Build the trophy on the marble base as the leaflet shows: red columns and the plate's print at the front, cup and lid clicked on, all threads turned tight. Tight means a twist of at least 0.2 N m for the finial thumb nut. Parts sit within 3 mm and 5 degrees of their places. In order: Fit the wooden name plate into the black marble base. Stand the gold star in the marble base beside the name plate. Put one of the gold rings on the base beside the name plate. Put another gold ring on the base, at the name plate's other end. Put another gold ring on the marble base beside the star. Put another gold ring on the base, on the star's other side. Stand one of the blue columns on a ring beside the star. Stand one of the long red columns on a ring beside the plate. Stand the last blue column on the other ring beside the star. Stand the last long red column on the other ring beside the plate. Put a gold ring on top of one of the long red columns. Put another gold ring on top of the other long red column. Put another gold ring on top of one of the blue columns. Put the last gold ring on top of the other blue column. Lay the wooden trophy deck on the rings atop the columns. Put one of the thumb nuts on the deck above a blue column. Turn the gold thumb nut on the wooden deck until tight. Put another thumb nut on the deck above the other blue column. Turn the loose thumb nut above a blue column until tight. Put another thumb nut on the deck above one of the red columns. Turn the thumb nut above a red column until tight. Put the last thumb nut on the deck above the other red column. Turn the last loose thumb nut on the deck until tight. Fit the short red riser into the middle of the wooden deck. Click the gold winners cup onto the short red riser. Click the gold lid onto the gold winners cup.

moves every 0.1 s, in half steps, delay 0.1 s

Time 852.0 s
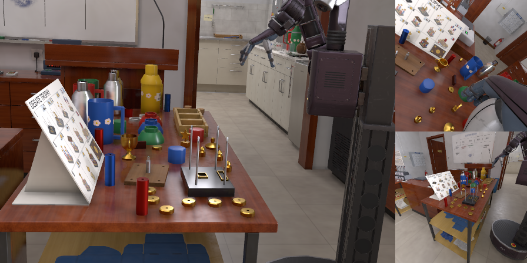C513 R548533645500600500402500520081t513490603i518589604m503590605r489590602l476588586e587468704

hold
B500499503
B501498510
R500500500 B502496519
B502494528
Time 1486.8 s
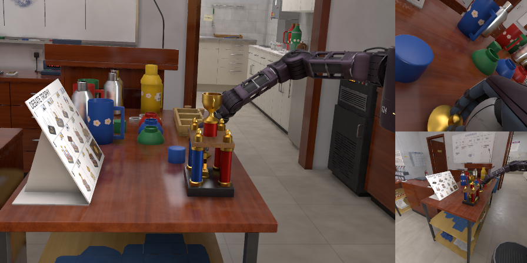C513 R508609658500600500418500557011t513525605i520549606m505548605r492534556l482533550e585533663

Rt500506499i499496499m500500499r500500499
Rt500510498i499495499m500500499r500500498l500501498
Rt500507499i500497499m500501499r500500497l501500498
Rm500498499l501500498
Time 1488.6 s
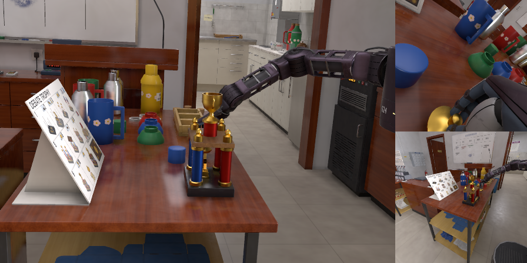C513 R508604658500600500418500557009t513526605i520548606m505547605r492535549l482534545e586531665

hold
hold
R502454498500492500500
R502410498500486500500e522456518
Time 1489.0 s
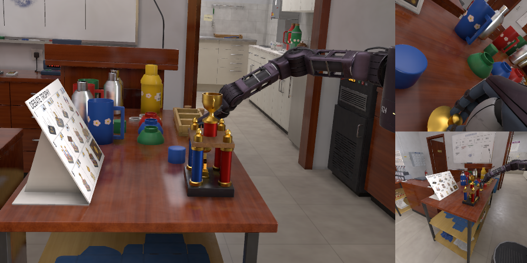C513 R508603658500600500417500556009t513526605i520548606m505547605r492535549l482534545e586531665

R504388497500482500500i499495498e527450521
R503390493500478500500t501508498i499494498l500500499e528456519
R502392481500476500500t501507498i499495498
R502396467500476500500t501508498r499500499
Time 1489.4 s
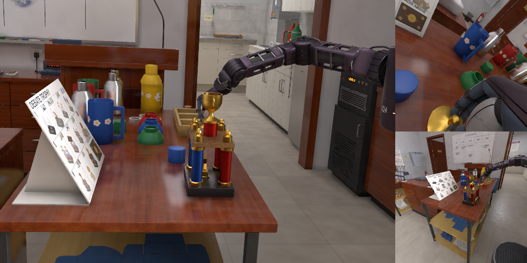C513 R508581657500600500410500544009t513526605i520548606m505547605r492535549l482534545e591522669

R502408447500476500500t501509498i499494498m500497498l500501499
R502422428500476500500m500496498r500501498
R503432414500476500500t501508498m500497499
R504440407500478500500t501506498i499495498m500498499e484468479
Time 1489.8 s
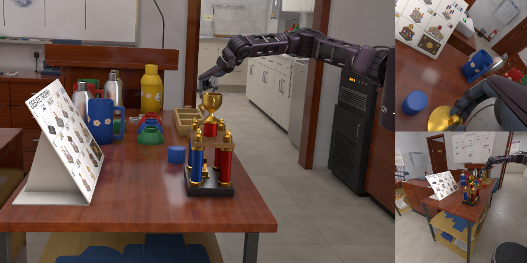C513 R508564648499600500404499529009t513526605i520548606m506547605r491535548l482535544e593516669

R504444405500478498500r500500501l500500501e478464472
R504444405500478498500
R503444404500478500500r500499501
R504446405498478500500
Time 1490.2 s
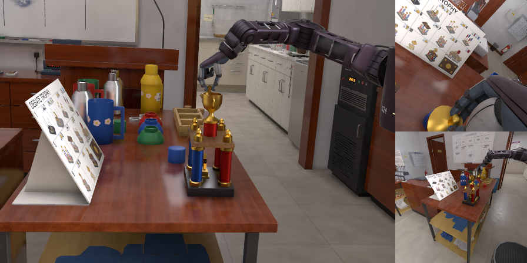C513 R509550626500600500401500511009t513525604i520547605m506547605r492536549l482535544e589509664

R502446408498478500500
R504442405500478500500e475464454
R503442404500478500500e476462450
R503444404500478500500e475468448
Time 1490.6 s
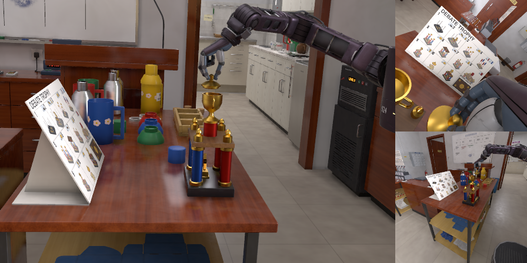C513 R510539606500600500400500495009t513525604i520547605m506547605r492535549l482535544e583502655

R504450405498476500500e478474449
R504462407498476500500
R504508428500474500500
R503550453500474500500t502507499i499496499l501499500
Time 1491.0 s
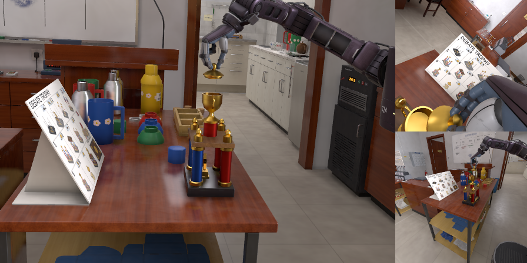C513 R510530587500600499403500478009t513525604i520547605m506547605r492535549l482535544e578496644

R502548479498482500500
hold
Rt502507498
Ri499495498
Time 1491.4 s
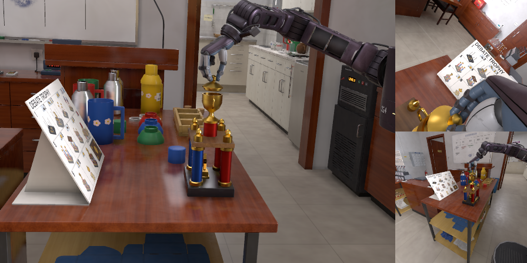C513 R510538583500600499405500468009t513526605i520548606m506547605r492535549l482534544e576500643

hold
R502506500
R502516500
R502520498
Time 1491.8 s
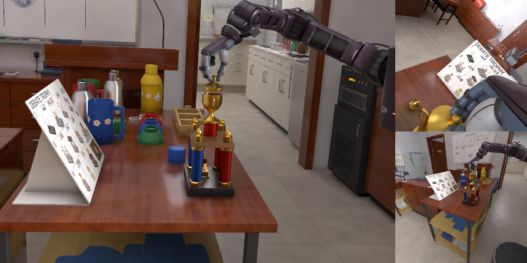C513 R510538583500600499405500468009t514526605i521548606m506547605r492535549l482534544e576501643

R502518498
R502512498
hold
hold
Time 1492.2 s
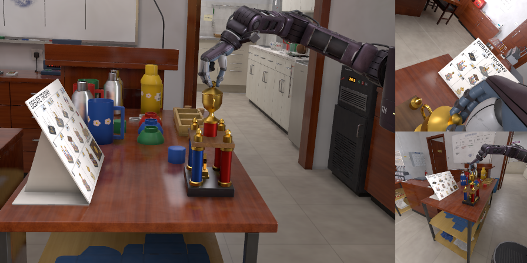C513 R510542583500600499405500468009t514526605i521548605m506547605r492535549l482534544e575502643

hold
Rt501511497i498493498m499497499
R504500497t501513496i498492497m499496498r500501499l500501499
R504508497t502514496m499495498
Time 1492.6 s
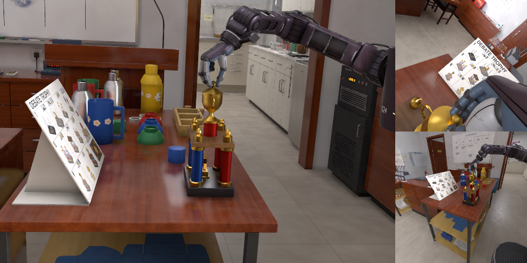C513 R510542583500600499405500468009t513526604i520548606m505547605r492535549l482534544e575503643

R502514500i498492497
R502520498t503514496i498492497r499500499
R502524498t503516495i498491497m500495498l500500499
R502522498t503517494i498490496m500494497
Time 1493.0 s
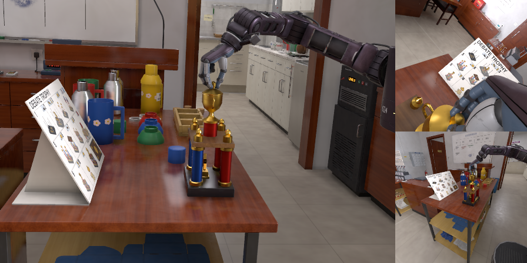C513 R510543583499600498405499468007t513527604i520547605m504546604r491536548l482535543e575503644

R502518498t503518494i498489496
R502512498501500496500
R502504498m500494498
R502496498
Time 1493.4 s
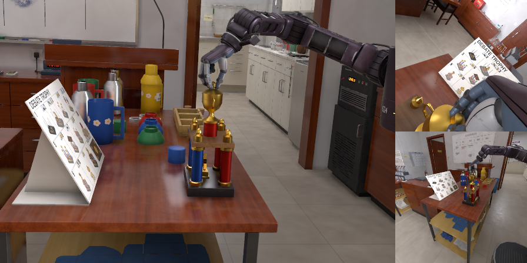C513 R510544583500600498405499468007t513527604i520547605m505546604r491536547l482535543e575504644

R502490498e504488497
R502490498
Rt502516495i497490496
Rt502518493i497489495
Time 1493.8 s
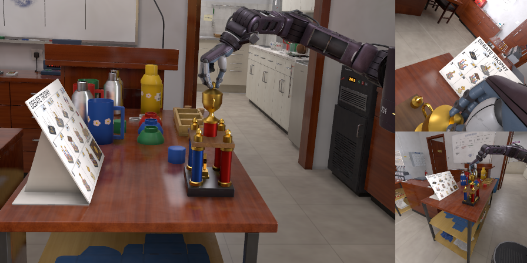C513 R510543583501600499405501468007t513527604i521547605m505546605r491536547l482535543e575502643

R504492497
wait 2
Rt501509498i498494498m500497499
Rt500500501i499500500m500499500
Rt500498500i500502500m500502500
Rt500497499i500504499m500504499
Rt500491499i501512499m500512499r500500501l500500501
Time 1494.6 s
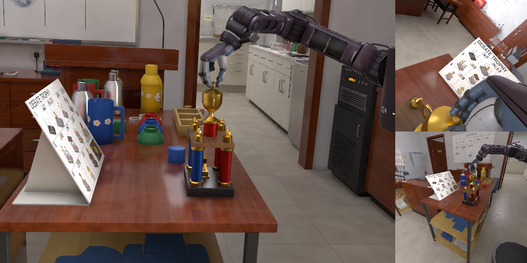C513 R510542583501600498405500468011t513525605i520548606m505548606r491536547l482535543e575502643

Rt500493500i500511500m500512500r500499504l500498504
Rt500497500i500507500m500508500r500499503l500499503
Rt500501500m501502500r500499505l501498503
Rl501499503
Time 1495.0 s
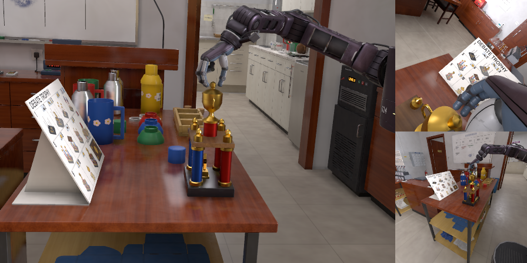C513 R510542583501600499405500468029t513518604i521559605m505560605r491535550l481533546e575502643

Rr500499504
Ri499500500r500500502
Rr500500502l500500501
Rl500500501
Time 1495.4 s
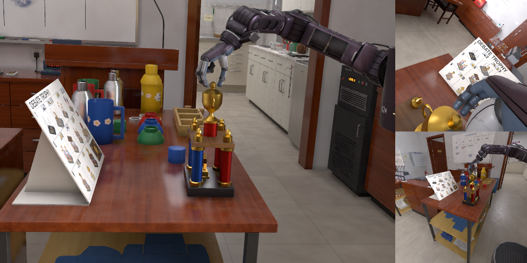C513 R510542583501600499405501468028t513519604i520559605m506560605r491534555l482532549e575502643

R502494498t500497500i500503500m500503500
R504472497
R508450498t500494500i500506500m500506500
R520448500
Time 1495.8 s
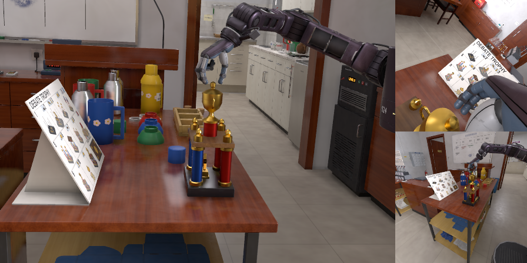C513 R511539583501600499405501468033t513517604i520562605m506562605r491534556l482532550e576501643

R531458504t500494500i500505500m500505500
R542468506i500504500m500504500
R548474507t500495500i500505500m500505500
R550476506t500495500i500505500m500505500
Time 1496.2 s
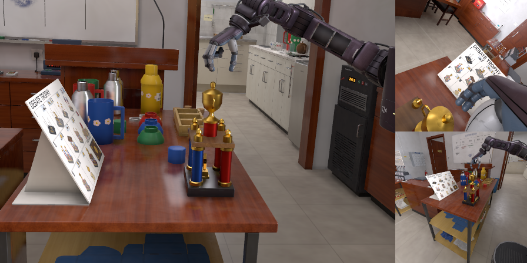C513 R517530584501600499405500468045t513511604i520568605m506568605r491534556l482532550e579497645

R550476506t500495500i500505500m500505500e527482523
R553476508t500495500i500505500m500505500e533474522
R548478507t500496500e533472520
R531488502e521484512
